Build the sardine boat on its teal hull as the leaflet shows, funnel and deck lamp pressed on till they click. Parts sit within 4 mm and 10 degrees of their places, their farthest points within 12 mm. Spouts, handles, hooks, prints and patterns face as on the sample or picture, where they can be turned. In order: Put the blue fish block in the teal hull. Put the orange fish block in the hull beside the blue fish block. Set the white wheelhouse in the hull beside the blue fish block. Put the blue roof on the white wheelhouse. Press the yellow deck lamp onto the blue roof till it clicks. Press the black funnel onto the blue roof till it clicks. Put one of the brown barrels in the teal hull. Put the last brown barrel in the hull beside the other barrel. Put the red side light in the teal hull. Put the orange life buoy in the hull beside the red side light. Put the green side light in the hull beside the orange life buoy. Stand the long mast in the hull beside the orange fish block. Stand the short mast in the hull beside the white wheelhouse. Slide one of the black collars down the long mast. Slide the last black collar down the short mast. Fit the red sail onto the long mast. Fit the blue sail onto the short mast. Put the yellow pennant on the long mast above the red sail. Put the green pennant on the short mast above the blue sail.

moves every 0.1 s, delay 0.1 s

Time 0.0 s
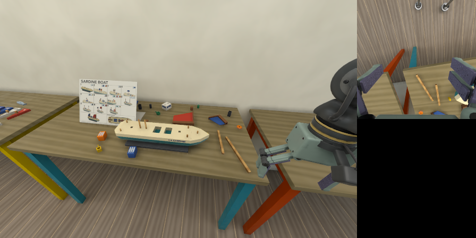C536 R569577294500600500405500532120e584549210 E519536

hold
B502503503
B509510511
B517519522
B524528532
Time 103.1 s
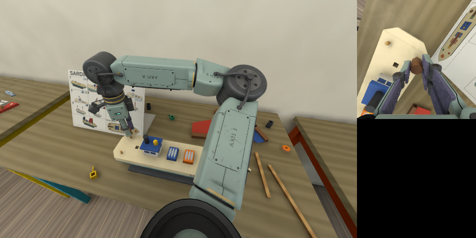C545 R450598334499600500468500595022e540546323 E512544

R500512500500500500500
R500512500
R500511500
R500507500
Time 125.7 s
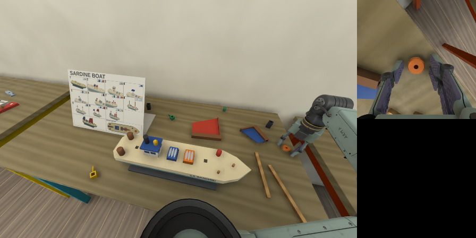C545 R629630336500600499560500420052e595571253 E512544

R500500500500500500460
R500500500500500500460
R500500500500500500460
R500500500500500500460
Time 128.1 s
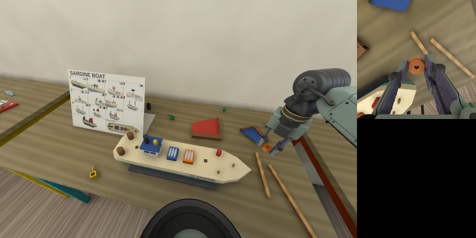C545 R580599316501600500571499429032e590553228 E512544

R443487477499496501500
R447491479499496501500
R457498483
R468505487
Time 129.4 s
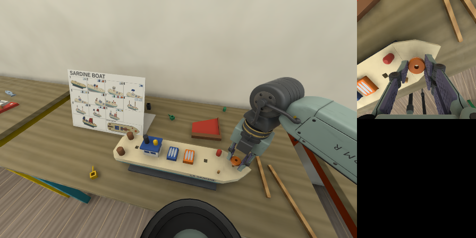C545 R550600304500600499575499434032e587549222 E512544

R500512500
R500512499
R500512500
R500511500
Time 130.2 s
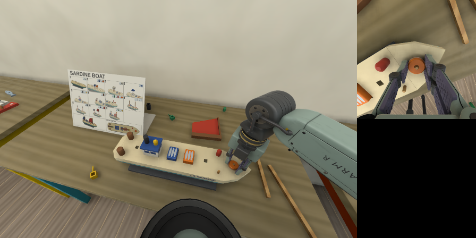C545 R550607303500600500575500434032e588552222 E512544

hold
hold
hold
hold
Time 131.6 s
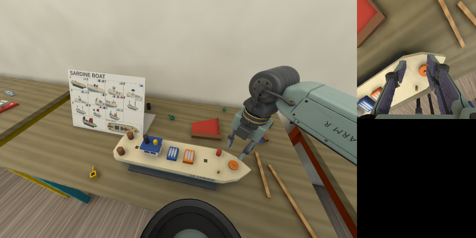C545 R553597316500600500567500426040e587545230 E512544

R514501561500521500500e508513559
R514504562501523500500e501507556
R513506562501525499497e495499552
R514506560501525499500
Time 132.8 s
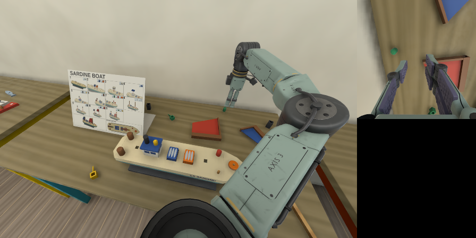C545 R569604393499600499474499403036e572552301 E512544

R509522537501510499500
R506524523501506499500
R503524510501504499500
R502516502
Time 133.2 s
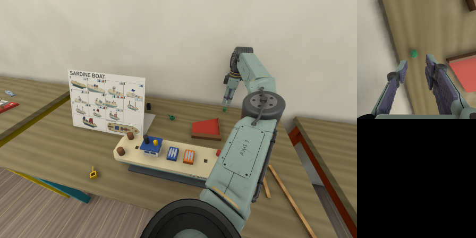C545 R572613406499600500461499408036e558560317 E512544

R501506501
hold
hold
R501508500
R502516501
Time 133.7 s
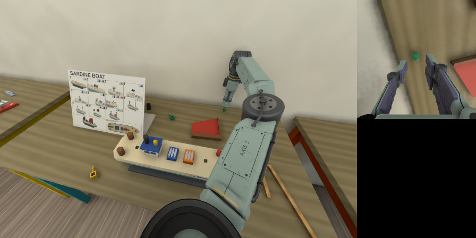C545 R572616407500600500460500408036e558562317 E512544

R501523501
R501524501500499499500
R501521500
R501517500500500500500
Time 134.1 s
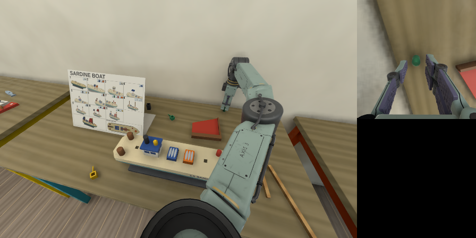C545 R573624407500600500461500408036e560566317 E512544

R500510500
hold
hold
R500500500500500500464
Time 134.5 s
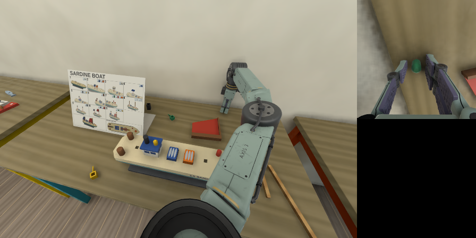C545 R573629407500600500461500408036e560568317 E512544

R500500500
hold
hold
hold
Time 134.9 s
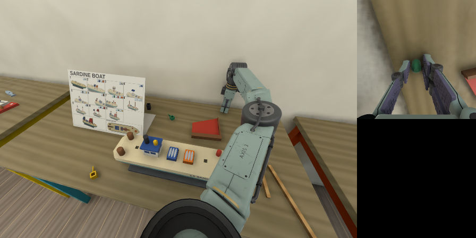C545 R573629407500600500461500408021e560568317 E512544

hold
hold
hold
hold
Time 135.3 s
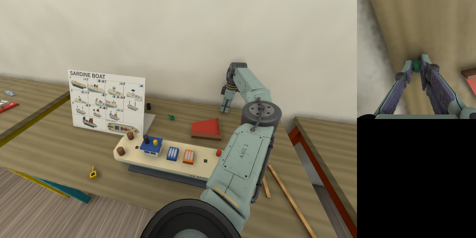C545 R573629407500600500461500408016e560568317 E512544

hold
R500490500
R499481499
R496477498
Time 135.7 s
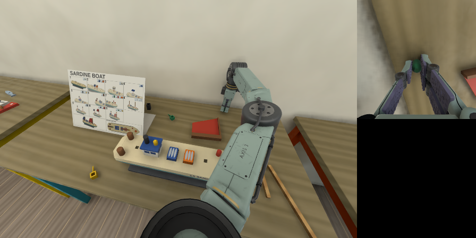C545 R573628407500600500461500408015e560568317 E512544

R492479496
R483481494500499500500
R474482491500498500500
R463483487499497500500
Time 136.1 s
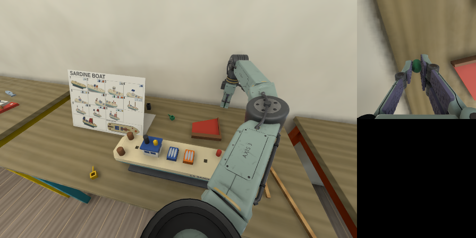C545 R569619405500600500461501408015e561562315 E512544

R457484484499497501500
R452486481499496501500
R448486480500496501500
R449488481500497500500
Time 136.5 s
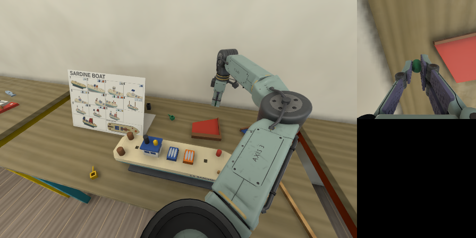C545 R551612398501600500466500406015e565555309 E512544

R452490483499497501500
R463493486499498501500
R474496491
R487498496
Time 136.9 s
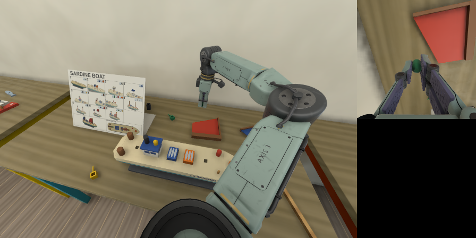C545 R532608391501600500470500405015e565549307 E512544

R495499499500499500500e500503501
hold
hold
hold
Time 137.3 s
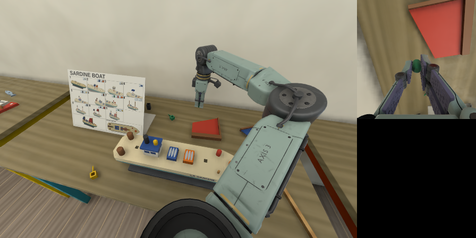C545 R529607390501600500471500404015e565549307 E512544

B498497500
B493492500
B486486500
B480480499
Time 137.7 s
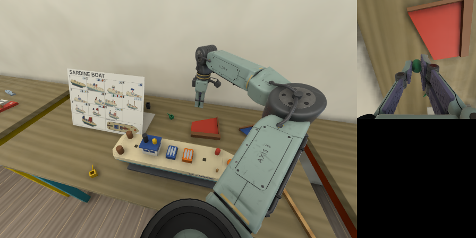C545 R529607390501600500471500404015e564549308 E512544

B475475499
B471471499
B467466499
B464462499
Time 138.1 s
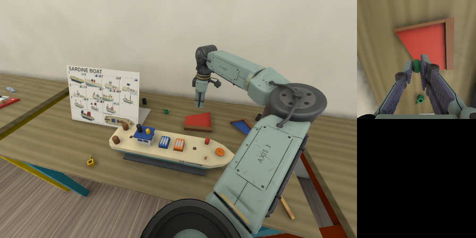C545 R529607390501600500471500404015e564549309 E512544

B461459499
B460459499
B458458499
B458457499
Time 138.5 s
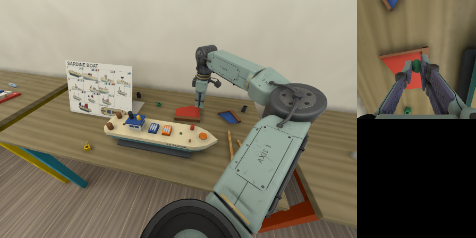C545 R529607390501600500471500404015e563549309 E512544

B459458499
B461460499
B463462499
B465464499
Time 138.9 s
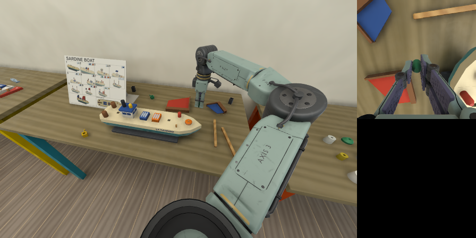C545 R529607390501600500471500404015e565549307 E512544

B469468499
B473473500
B478477500
B483482500
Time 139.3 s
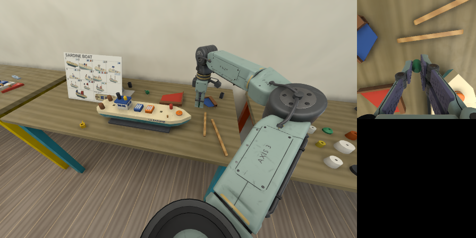C545 R529607390501600500471501404015e564549308 E512544

B489488499
B495495500
hold
hold
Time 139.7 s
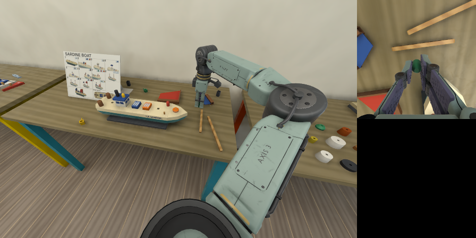C545 R529607390501600500471501404015e565549307 E512544

hold
hold
hold
R491496497
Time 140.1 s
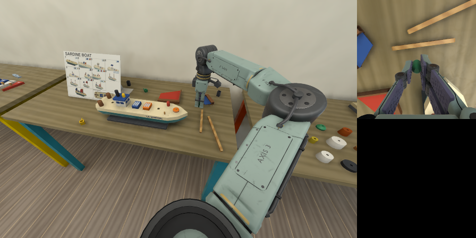C545 R529607390501600500471500404015e565549307 E512544

R480492493500499500500
R466486488500498500500
R457483485500497500500e492495505
R452481483499496500500e491500508
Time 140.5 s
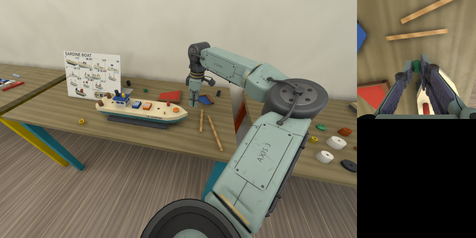C545 R519602386501600501472501404015e563547307 E512544

R449481482499496501500e487497510
R450483483499496501500e484492509
R452486484500496500500e483491509
R459491486500497500500
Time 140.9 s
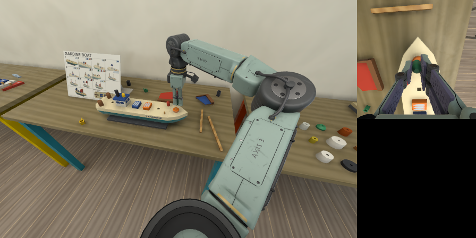C545 R498595379501600500478500402015e558544311 E512544

R467496488
R475502491500499501500
R482507494500499501500
R490513497
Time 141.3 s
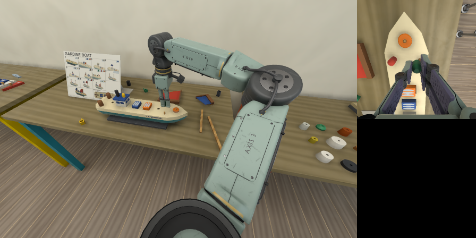C545 R484594374500600501480501402015e552542314 E512544

R496515499
R499510500
hold
hold
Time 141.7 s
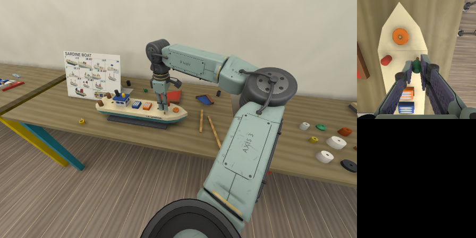C545 R482599373500600500481500402015e552544315 E512544

hold
R501504499
R501509497
R501512498
R500512500
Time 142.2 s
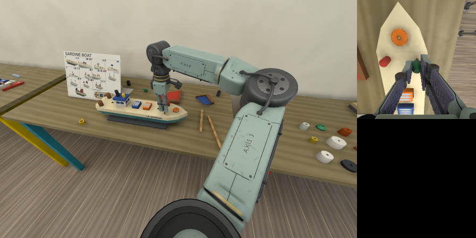C545 R483600373500600500481500402015e552545315 E512544

R500511500
R500513500
R500514500
hold
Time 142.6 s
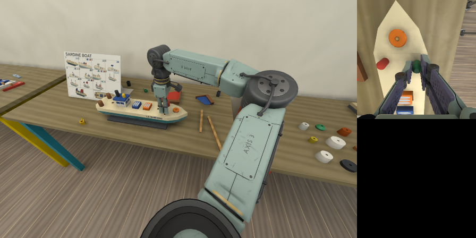C544 R483603373500600501481501402015e553546315 E512544

hold
R500507500
R500499500
R500492500
